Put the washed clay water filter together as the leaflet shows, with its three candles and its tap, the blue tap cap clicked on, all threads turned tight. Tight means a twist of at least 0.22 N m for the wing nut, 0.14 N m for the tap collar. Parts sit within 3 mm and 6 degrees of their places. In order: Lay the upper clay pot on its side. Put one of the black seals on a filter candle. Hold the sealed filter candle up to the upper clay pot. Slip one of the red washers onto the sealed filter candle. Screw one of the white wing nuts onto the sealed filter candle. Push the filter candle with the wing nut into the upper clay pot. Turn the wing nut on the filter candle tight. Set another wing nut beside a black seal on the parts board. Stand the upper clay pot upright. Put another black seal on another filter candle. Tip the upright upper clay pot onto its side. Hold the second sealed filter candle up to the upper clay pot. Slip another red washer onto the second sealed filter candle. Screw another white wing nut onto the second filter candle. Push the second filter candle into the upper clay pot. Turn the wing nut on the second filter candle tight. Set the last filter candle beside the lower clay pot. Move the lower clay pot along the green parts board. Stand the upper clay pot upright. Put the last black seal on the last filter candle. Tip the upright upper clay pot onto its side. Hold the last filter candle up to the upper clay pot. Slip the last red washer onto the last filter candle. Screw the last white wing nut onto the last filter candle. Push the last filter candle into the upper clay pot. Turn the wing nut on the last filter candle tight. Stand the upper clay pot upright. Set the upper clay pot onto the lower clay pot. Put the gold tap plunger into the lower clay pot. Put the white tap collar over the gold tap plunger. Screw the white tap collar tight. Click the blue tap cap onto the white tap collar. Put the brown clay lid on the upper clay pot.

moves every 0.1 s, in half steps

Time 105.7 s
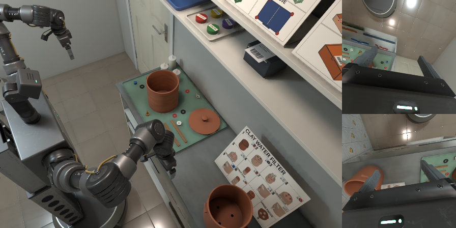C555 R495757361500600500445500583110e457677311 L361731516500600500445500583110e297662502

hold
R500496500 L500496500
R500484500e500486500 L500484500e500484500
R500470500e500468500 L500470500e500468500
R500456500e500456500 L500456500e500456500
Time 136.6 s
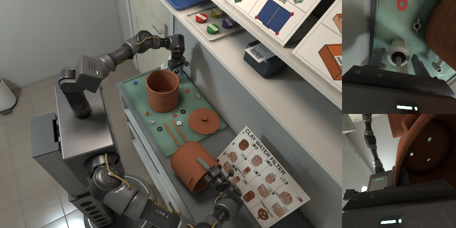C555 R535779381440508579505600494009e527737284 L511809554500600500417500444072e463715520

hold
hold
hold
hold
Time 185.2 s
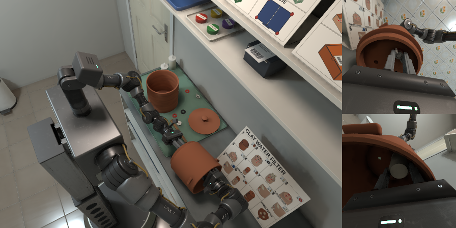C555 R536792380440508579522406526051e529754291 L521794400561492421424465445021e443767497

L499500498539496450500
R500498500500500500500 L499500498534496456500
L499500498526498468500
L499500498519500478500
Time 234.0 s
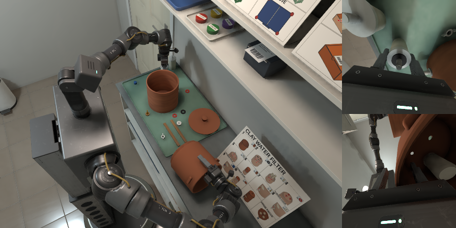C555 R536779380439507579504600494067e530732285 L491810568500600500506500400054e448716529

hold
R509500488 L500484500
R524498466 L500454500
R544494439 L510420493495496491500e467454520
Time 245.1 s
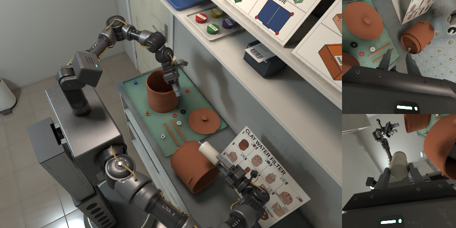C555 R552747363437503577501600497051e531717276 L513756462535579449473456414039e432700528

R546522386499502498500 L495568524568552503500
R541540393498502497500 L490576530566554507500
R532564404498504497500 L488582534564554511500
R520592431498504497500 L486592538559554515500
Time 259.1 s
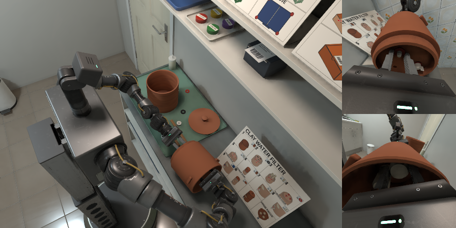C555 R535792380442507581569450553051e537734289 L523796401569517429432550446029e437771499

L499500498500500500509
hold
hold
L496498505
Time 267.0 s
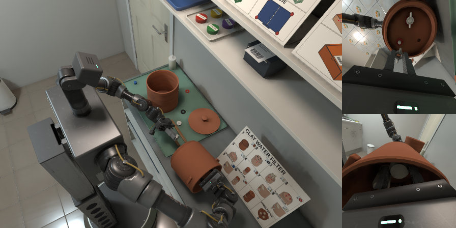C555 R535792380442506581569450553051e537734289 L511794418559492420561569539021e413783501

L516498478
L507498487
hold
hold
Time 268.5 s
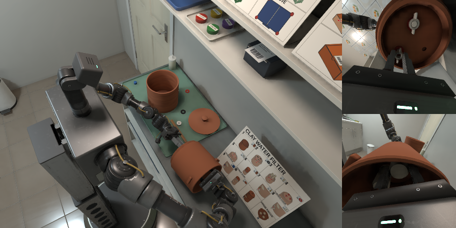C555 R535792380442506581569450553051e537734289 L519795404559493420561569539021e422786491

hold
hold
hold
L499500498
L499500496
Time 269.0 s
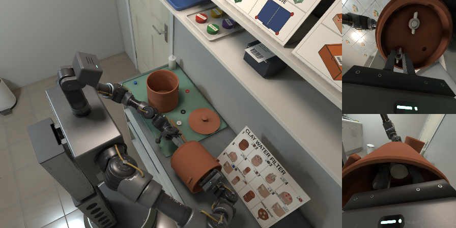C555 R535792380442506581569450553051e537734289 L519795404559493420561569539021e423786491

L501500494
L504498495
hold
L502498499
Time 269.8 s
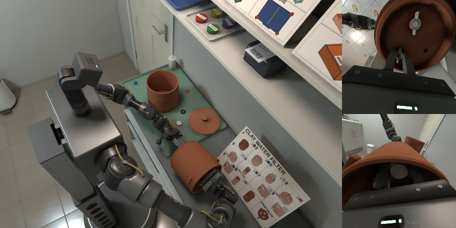C555 R535792380442506581569450553051e537734289 L520794402559493420561569539021e424786489

L505498494
L498500501
hold
hold
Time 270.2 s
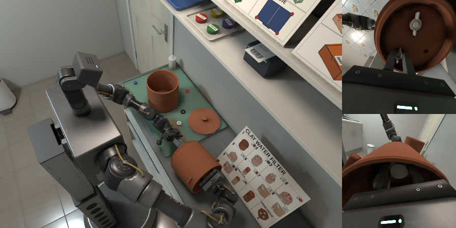C555 R535792380442506581569450553051e537734290 L520794402559493420561569538021e424786489

hold
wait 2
R500498500484502525500 L501500502516498478500
R500498500465504552500 L501500502533494454500
R500498500449506575500 L500500500548492435500
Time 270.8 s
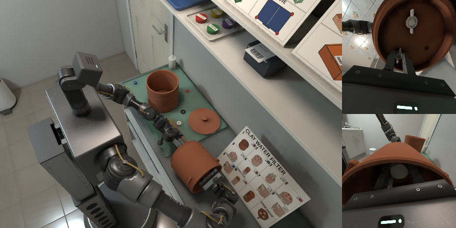C555 R535792380442506581576469557051e537735289 L521794402559492420570555546021e425786489

R498498501443508584500 L500500500555492427500
R500498500438508590500 L501500502559492422500
R501498502437508592500 L501500502559492419500e520476520
R501498502435508593500 L501500502561490418500
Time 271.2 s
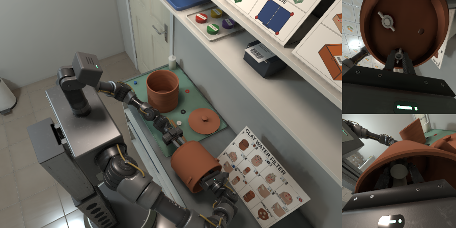C555 R536792380442506581575541552051e535737287 L521794402559492420580492559021e428782492

R500500500435508593500 L500500500561490418500
R500500500437508592500 L500498500559492419500
R500500500438508590500 L500498500557492420500e523476513
R500500500437506592500 L500498500559492419500
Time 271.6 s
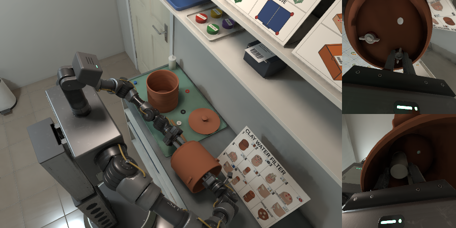C555 R536792381442506581532593516051e533740286 L521794402560493420554430546021e432778495

R500500500437506592500 L500500500559494419500
R500500500434506591500 L500500500561494418500
R498500501434506591500 L499500498561494418500
R498500501434504591500 L497500500561494418500
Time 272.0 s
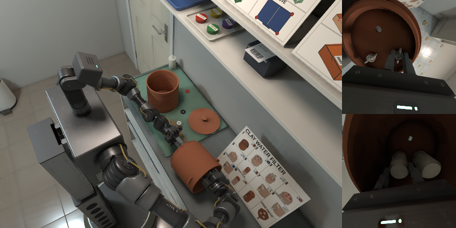C555 R536792381442506581470591472051e532742286 L521794402560492420502401511021e436774497

R498500501435506590500 L500500500560494421500e525472506
R500500500435506590500 L500500500559494419500
R499500498437508592500 L500500500561494418500
R497502500437506592500 L499500498559492419500e526476500
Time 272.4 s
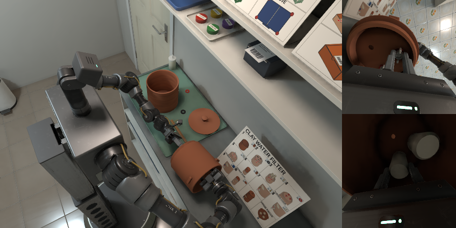C555 R536792381442507581426537444051e531745286 L521794402559493420450419471021e440769498

R497500500437506592500 L500500500559492419500
R497498500437508592500 L500500500559492419500
R497498500438508593500e492512499 L500500500559494419500
R497498500438508593500 L500500500558492418500
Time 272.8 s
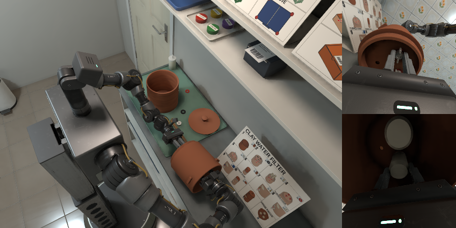C555 R536793381442507581424461449051e530748287 L521794401559493419421475444021e445764498

R497498500438508593500 L500500500558492418500e525482490
R497498500440508592500 L500500500558492418500
R497498500440508592500 L501500502559492419500
R497498500447506581500 L501500502551492428500
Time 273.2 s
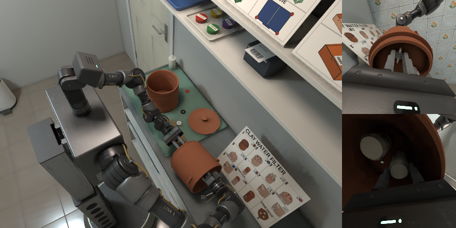C555 R536793380442507581465408483051e529752288 L521794401558493419429543445021e450760497

R497496500455506570500 L501500502542492440500e518486491
R497498500475504542500 L500500500525494463500
R497498500491502517500
L500500500500498497500
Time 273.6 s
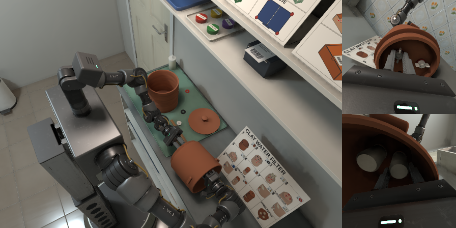C555 R536793380442507581496400506051e528754289 L521794401559494419446572455021e452758496

hold
hold
L501498502499498498526
hold
hold
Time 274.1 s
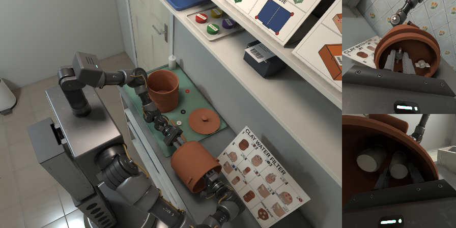C555 R535793380442508581496400506051e528754288 L521794401559493419447572455024e452758495

hold
hold
hold
R500498500510498487500 L497500500490502513500
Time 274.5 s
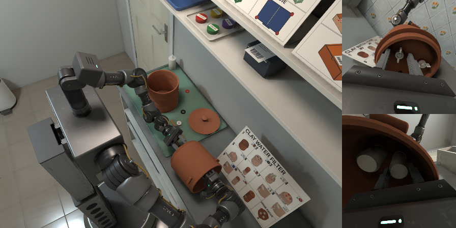C555 R535793380442507581496400506051e528754289 L521794401559493420447572455047e452758495

R500498500526496465500 L499500498472504536500
R501498502543496441500 L500500500458506560500
R501498502554494423500 L498498501446506577500
R501498502561494412500 L498498501437508586500e478518507
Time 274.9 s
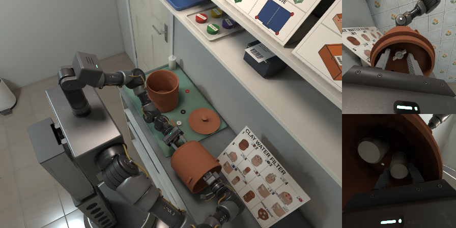C555 R536793380442506581461410479051e529752288 L521794401559493420426534442047e449761497

R498498501561494412500 L498500501437508589500
R498500501563494411500 L500500500435508590500
R501500502563494408500 L500500500435508590500
R501498502563492408500 L498500501435508590500
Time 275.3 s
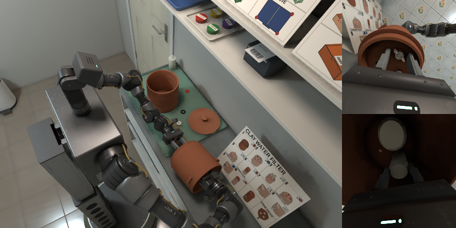C555 R536793380442506581423465448051e530748287 L521794401559492420425460448047e444766497

R501496502563492408500 L498498501435508590500e478522501
R500498500563492411500 L498500501437508589500
R500498500563494411500 L500500500437508589500
R500498500563494411500 L500500500437508589500
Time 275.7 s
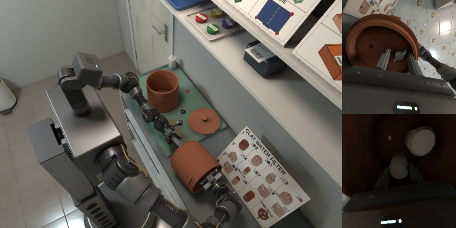C555 R536792381442506581427540444051e531745286 L521794401559493420466408483047e439771497

R500498500565494410500 L500498500435508590500
R498496501563492408500 L498500501435508590500e481520495
R498496501563494411500 L498500501436508587500
R500498500563494411500 L500500500437508589500
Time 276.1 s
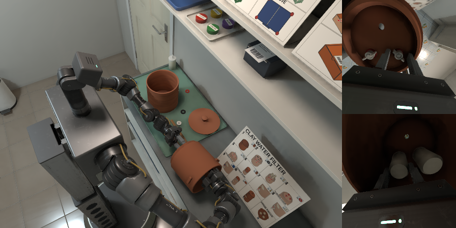C555 R536792381442506581473592473051e532742286 L521794401560492420526407528047e435775496

R499498498563492411500 L500502500435510590500
R497496500562492410500 L500498500437508589500
R497498500562494410500 L498500501437508589500e481520489
R497498500565494410500 L498500501435508590500
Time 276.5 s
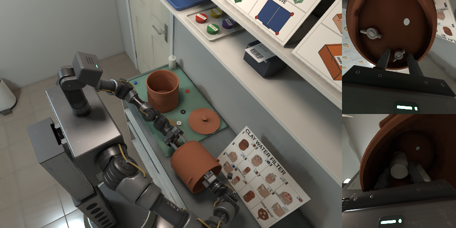C555 R536792381442507581533593516051e533739286 L521794401559493420572459557047e430780493

R499498498565492410500 L498500501435508590500
R497498500559492416500 L499500498441508584500
R498500501551494425500 L499500498448508573500
R498500501537496446500 L500500500462506552500
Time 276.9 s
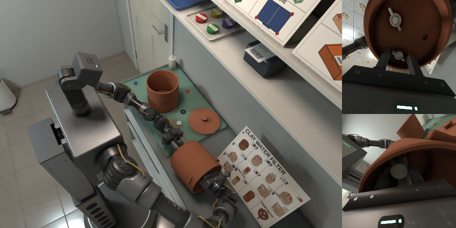C555 R536792380442506581574546549051e534737287 L521794401559493420578529555047e426785490

R500500500519498475500 L500498500481502525500
R500498500
R498498501502500499500 L500500500500500500500
hold
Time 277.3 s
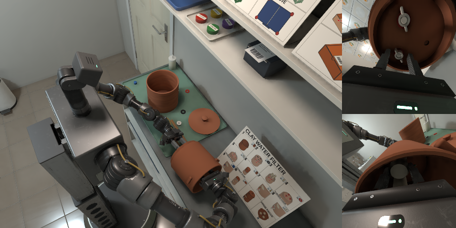C555 R536792380442506581578533553051e535737287 L521794401559492420575542551047e426785489

hold
hold
L498498501
hold
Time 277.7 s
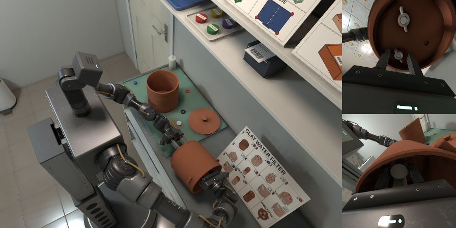C555 R536792380442506581578532553051e535737287 L521794401559492420575542551047e426785489

R498498501
hold
hold
L500500500500500500460
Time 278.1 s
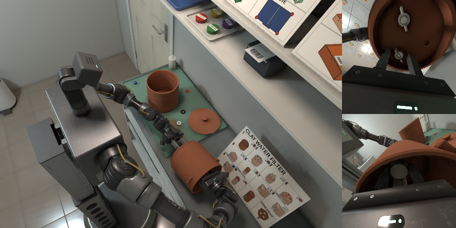C555 R536792380442507581578532553051e535737287 L521794401559492420575542551047e426785489

L500500500500500500460
L497500500500500500460
L497500500500500500463e504496505
hold
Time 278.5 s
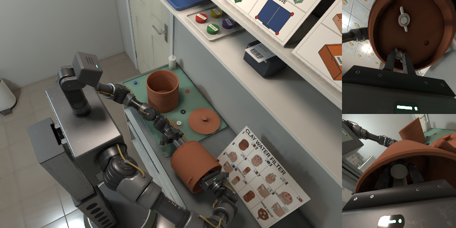C555 R536792380442507581578532553051e535737287 L521794401559492420575542551021e426785489

hold
R498498501493502513500 L498500501510498487500
R498498501477504535500 L500500500526496465500
R498498501460504559500 L500498500542494440500
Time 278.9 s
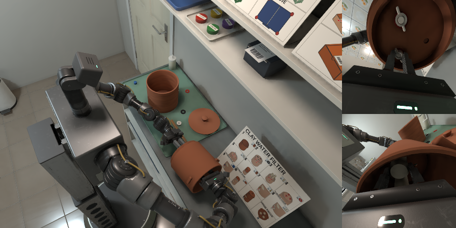C555 R536792380442506581575544550051e534737287 L521794401559492420578530555021e427784490

R500498503449506575500 L500500500555494425500
R500498503443506584500e497506500 L501500502563492414500
R498500501440506586500 L500500500564492413500
R498500501440506586500 L500500500564492413500e525472519
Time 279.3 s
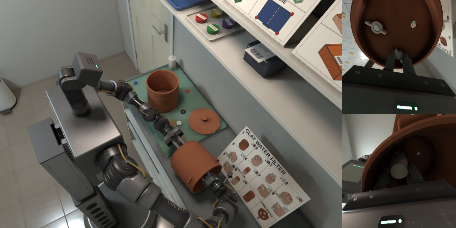C555 R536792381442506581538590520051e534739286 L521794401559491420572462558021e430781493

R498500501440506586500 L500500500566492412500
R498500501440506586500 L500500500566492412500
R498500501440506586500 L500500500566490412500
R498500501440506586500 L500500500565490414500e527470512
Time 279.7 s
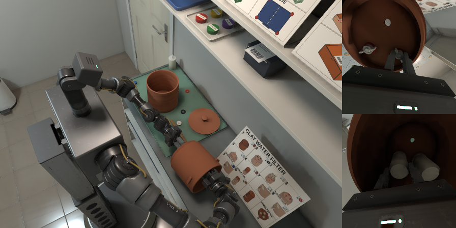C555 R536792381442506581480596479051e532742286 L521794401559491420528409530021e434776495

R498500501440506586500 L500500500566490412500
R498500501440506586500 L500500500566492412500
R497500500440506586500 L500500500566490412500
R497500500439506588500 L500500500566490412500
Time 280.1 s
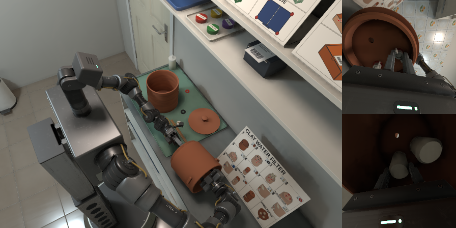C555 R536792381442506581432552448051e531745286 L521794401559492419468406486021e439771497

R497500500440506586500 L500500500566490412500e527472502
R497500500440506586500 L501500502566490412500
R497500500442506585500 L501500502564490413500
R497498500440508586500 L501500502561490412500e525478496
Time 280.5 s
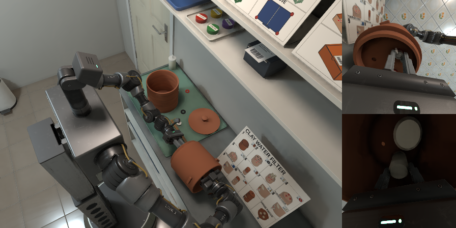C555 R536793381442507581420481444051e530748287 L521794401558493419425456450021e444766497

R497498500441508588500 L501500502563490411500
R497498500441508588500 L501500502563488411500
R497498500443508587500 L500500500562488410500
R497498500447506581500 L500500500558490415500e524482489
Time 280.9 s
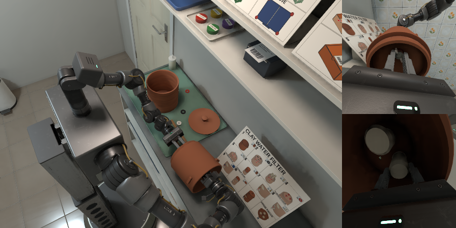C555 R536792380442507581448420470051e529751287 L521794401558493419424530443021e449761496

R497498500453506574500e495512504 L500500500553490424500
R497498500467504553500 L501498502535492448500
R497498500484502528500 L500498500518496474500
hold
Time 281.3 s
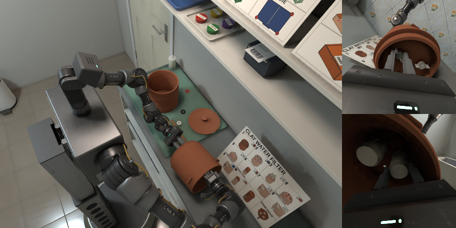C555 R536792380442507581480402494051e528753288 L521794401558493419445570454021e453758495

L500498500500498497500
hold
hold
L500498500500498500526
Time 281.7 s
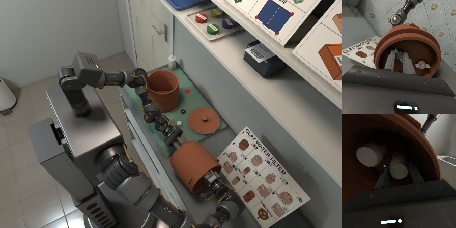C555 R536792380442507581480402495051e528753288 L521794401558493419446571455021e453758495

hold
hold
hold
hold
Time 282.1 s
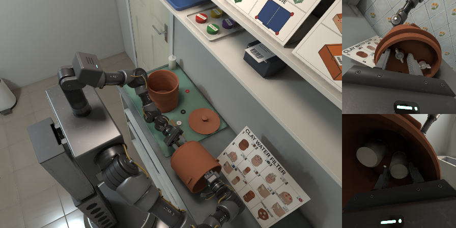C555 R535793380442507581480402495051e528753288 L521794401559493419446571454047e453758495

hold
L500500500495500504500
L500500500483502523500
L498500501465504547500
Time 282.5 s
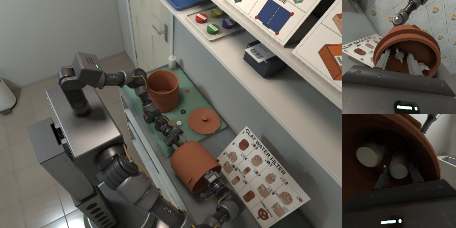C555 R535793380442507581480402495051e528753288 L522794401559493420439561449047e452759495

L498500501451506568500
L497500500443508580500e480518507
L499498498440508586500
L500500500440508586500
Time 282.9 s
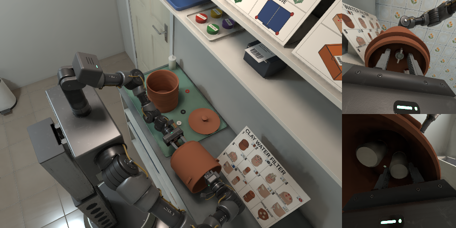C555 R535793380442507581480402495051e528753288 L521794401559493420419498441047e448762497

L500500500439508588500
L498500501436508587500
L498498501437508589500e476522501
L499500498439508588500
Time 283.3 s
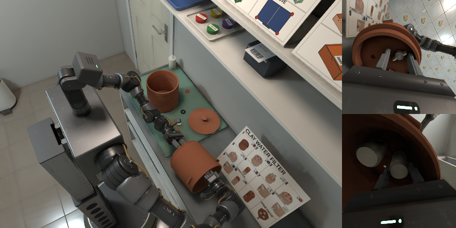C555 R535792380442507581480402495051e528753288 L521794401559493420439430462047e443768497

L500498500439508588500
L498500501437508586500e479522499
L498500501437508586500
L499500498440508586500
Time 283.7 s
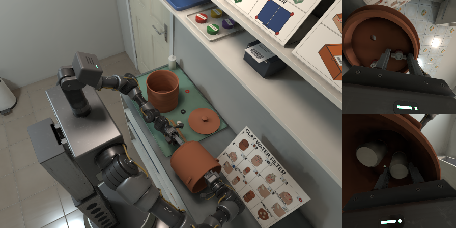C555 R535793380442507581480402495051e528753288 L521794401559492420492400504047e438772497

L500500500439508588500
L500498500439508585500
L498500501446506577500
L498500501456506564500e488512494
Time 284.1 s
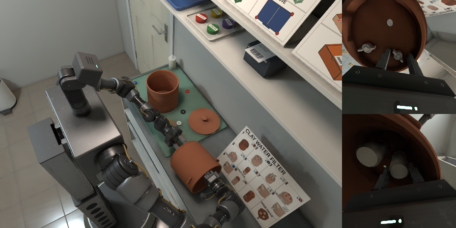C555 R535793380442507581480402495051e528753288 L521794401559493420545420540047e433777495

L498500501474504538500
L500500500488502514500
L500500500497500502500
hold
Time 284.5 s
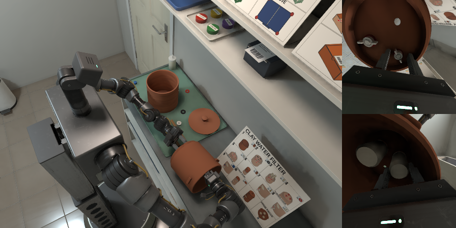C555 R535793380442507581480402495051e528752288 L522794401559492420554430547047e432778494

hold
L499498498502500499460
L499498498502500499460
L500500500500500500460
L500500500500500500460
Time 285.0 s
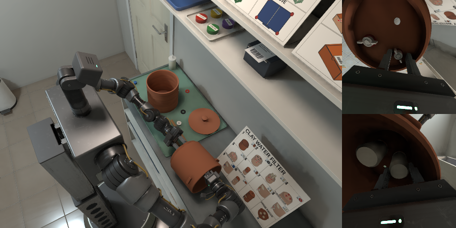C555 R535793380442507581480402495051e528752288 L522794401559493420554430546031e433778494

L500500500500500500469
hold
R497498500501500502500 L501498502509498488500
R497498500501500504500 L500498500521496469500
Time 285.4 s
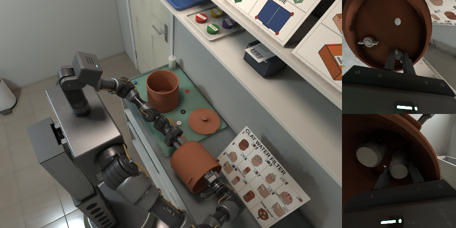C555 R536793380442507581481402495051e528753288 L521795401559493420553428545021e433778494

L500498500532494453500
L498498501537494446500
L498498501533496454500
L498498501524496466500
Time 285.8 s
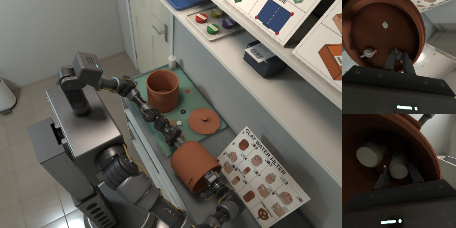C555 R536793381442507581481402495051e528753288 L522794401559493419525407526021e435775495

L498498501516496478500
L500498500514498482500
R498498501500500500500 L498500501496500505500
hold
